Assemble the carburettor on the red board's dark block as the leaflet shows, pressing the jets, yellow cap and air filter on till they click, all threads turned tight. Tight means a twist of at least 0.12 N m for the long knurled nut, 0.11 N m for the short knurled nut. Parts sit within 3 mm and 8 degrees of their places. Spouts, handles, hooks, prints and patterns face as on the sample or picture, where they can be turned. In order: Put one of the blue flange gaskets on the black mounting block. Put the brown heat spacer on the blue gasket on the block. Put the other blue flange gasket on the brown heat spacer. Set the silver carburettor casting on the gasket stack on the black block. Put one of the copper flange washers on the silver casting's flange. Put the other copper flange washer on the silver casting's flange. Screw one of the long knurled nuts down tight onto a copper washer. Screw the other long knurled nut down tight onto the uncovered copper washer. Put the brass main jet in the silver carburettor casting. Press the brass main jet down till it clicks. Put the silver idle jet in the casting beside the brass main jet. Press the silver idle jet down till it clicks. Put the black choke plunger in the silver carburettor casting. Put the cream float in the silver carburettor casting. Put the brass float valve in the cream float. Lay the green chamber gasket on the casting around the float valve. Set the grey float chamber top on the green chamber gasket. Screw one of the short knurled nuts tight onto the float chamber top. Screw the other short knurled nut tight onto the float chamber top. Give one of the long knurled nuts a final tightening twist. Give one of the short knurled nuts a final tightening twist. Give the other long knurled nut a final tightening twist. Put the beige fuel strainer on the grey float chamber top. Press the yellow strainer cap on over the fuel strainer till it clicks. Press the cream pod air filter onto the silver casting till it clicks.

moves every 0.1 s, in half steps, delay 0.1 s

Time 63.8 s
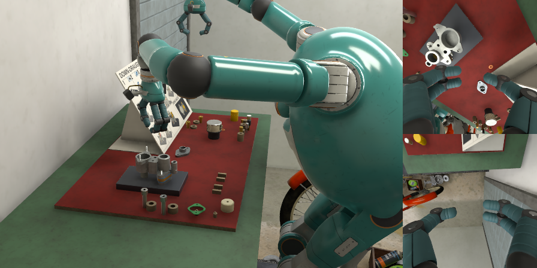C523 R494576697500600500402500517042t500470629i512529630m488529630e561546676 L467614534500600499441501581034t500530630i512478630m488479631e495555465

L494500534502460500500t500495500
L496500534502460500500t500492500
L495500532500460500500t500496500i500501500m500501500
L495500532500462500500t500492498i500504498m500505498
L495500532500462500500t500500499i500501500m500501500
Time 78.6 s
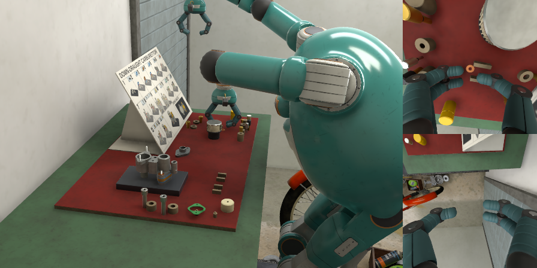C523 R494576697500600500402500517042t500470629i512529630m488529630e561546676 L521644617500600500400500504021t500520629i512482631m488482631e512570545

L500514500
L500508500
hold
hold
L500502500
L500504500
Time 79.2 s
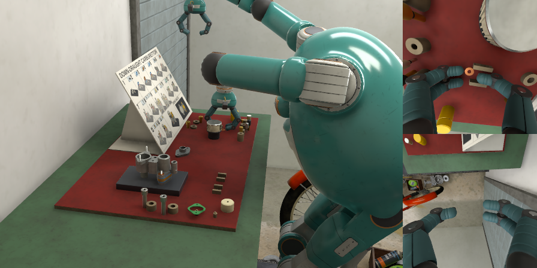C523 R494576697500600500402500517042t500470629i512529630m488529630e561546676 L521647617499600500400499504021t500520629i512482631m488482631e513572546

L500508500
L500510500
L500500500
Li500499501m500499501
hold
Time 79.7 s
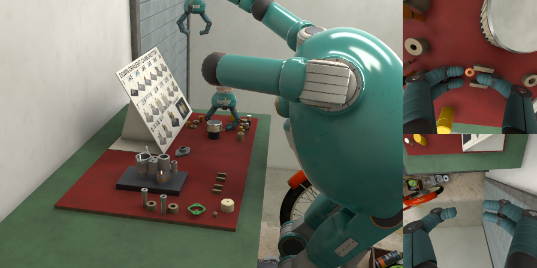C523 R494576697500600500402500517042t500470629i512529630m488529630e561546676 L521647617499600500400499504021t500520629i512482631m488482630e513573546

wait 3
Lt500495500i500505500m500505500
hold
Li500505500m500505500
L498500500t500497501i500505500m500505500
Lt500497501i500504500m500504500
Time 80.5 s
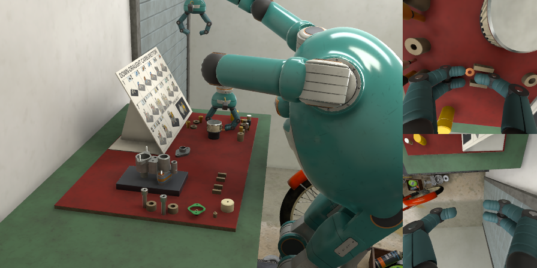C523 R494576697500600500402500517042t500470629i512529630m488529630e561546676 L521647617499600500400499504012t500516629i512486631m488486630e513572546

hold
Lt500501500i500501500m500500499
Lt500499498i500502498m500501499
hold
Lt500497499i500503499m500502500
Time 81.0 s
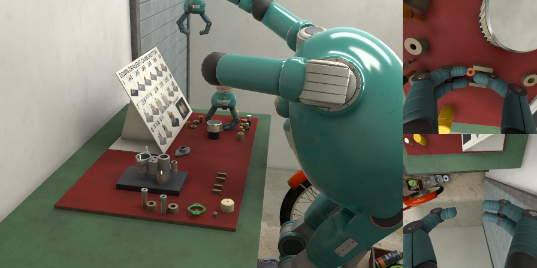C523 R494576697500600500402500517042t500470629i512529630m488529630e561546676 L521647617499600500400499504009t500515630i512488631m488489630e513572546

hold
Lt500498499
Lt500497499i500504499m500501500
L500496500
L500478500
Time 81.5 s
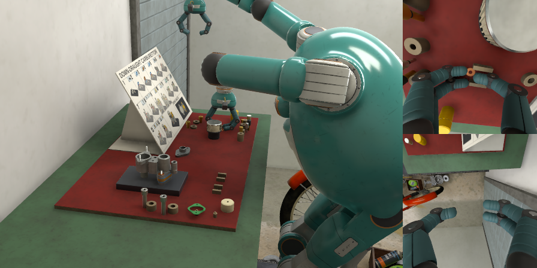C523 R494576697500600500402500517042t500470629i512529630m488529630e561546676 L521647617499600500400499504007t500514630i512488631m488491630e513572546

L500454500
L499426496
L493412489
L483416465
L471434439499502502500
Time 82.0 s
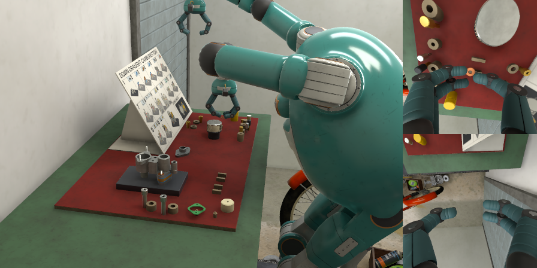C523 R494576697500600500402500517042t500470629i512529630m488529630e561546676 L520632616499600500400499504007t500514630i512488632m488491630e510564544

L462462419497504503500
L457488407497504503500
L456500403497504503500
L456502403497504503500
L456502403497504503500
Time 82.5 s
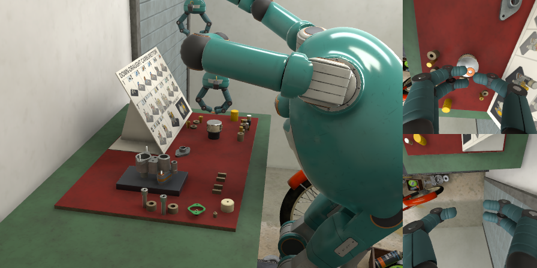C523 R494576697500600500402500517042t500470629i512529630m488529630e561546676 L511623595496600498400496507007t500514630i512488632m488491630e498556523

L456500403497504505500
L456500403497506505500
L456500403495504503500
L454502404495504503500
L454500404497504505500
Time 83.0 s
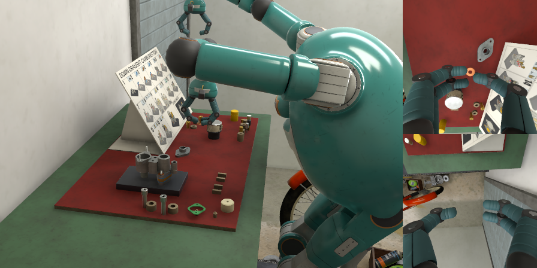C523 R494576697500600500402500517042t500470629i512529630m488529630e561546676 L499623568492600496401492512007t500514630i512488632m488491630e491554498

L456500403497504505500e505486402
L456500403497504505500
L456500403497504505500
L456502403497504503500
L457502407497504503500
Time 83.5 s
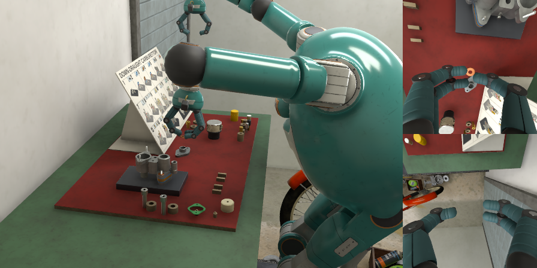C523 R494576697500600500402500517042t500470629i512529630m488529630e561546676 L487623541487599495402488516007t500514630i512488632m488491630e493552471

L462502417497504505500t500498499i500505497
L472508441
L484514467499502502500e512496474
L493510487e504496493
hold
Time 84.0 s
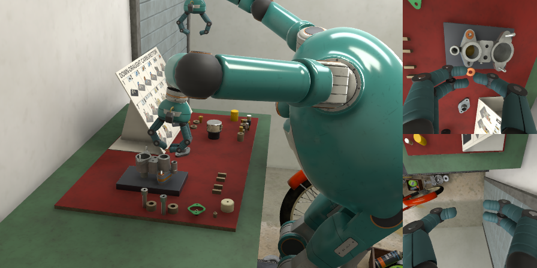C523 R494576697500600500402500517042t500470629i512529630m488529630e561546676 L478625522485599493403486519007t500514630i512488631m488491630e499552455

L500500500
hold
hold
L500502502
L501512504501500496500
L501522506503500493500
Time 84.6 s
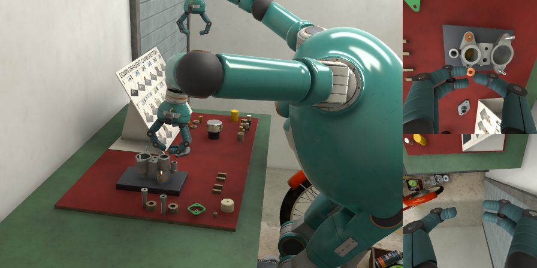C523 R494576697500600500402500517042t500470629i512529630m488529630e561546676 L478626522484598493403486519007t500514630i512488631m488491630e499552454

L501528504503500495500
L500526500
L500516500
hold
hold
